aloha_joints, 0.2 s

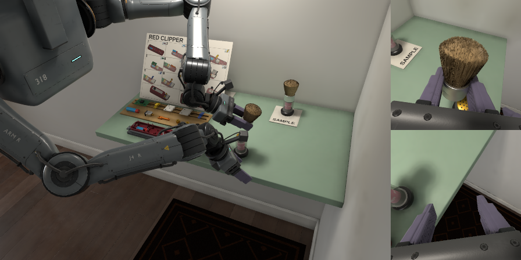R joints 51 4 -62 66 -46 -41 -112, 605 108 49, 43 38 -82, 66 -75 -1, 70. L joints 89 39 -117 109 -60 -68 -12, 576 257 129, 80 29 -53, 27 -96 -13, 40. Torso joints 546. Camera 802 -512 732, -39 68 -62, 90 44 -8
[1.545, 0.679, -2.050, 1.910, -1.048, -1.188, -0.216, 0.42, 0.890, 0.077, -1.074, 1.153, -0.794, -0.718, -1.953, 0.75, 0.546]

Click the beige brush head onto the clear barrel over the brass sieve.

[1.467, 0.595, -2.118, 1.876, -0.998, -1.469, -0.071, 0.32, 0.890, 0.077, -1.073, 1.154, -0.796, -0.718, -1.952, 0.75, 0.546]
